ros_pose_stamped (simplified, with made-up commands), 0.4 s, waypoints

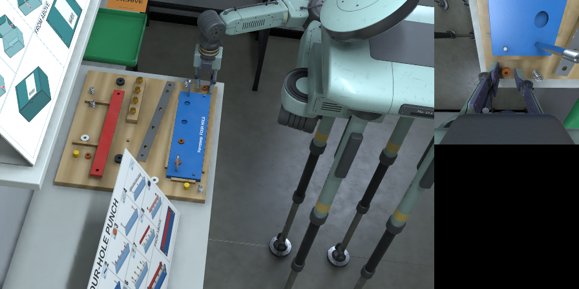R 510 -203 866, 0 0 -100, 100 1 0, 31. Base. Camera 483 1234 2311, -2 -64 -77, -99 -9 10
pose: {position: {x: 0.5103, y: -0.2033, z: 0.8657}, orientation: {x: -0.704, y: -0.711, z: 0.000, w: 0.002}}
gripper: {position: 0.0307}
base: {forward: 0.0000, left: 0.0000, turn_left: 0.000}

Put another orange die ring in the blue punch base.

pose: {position: {x: 0.5100, y: -0.2037, z: 0.8655}, orientation: {x: -0.704, y: -0.711, z: 0.000, w: 0.002}}
gripper: {position: 0.0097}
base: {forward: 0.0001, left: 0.0000, turn_left: 0.000}
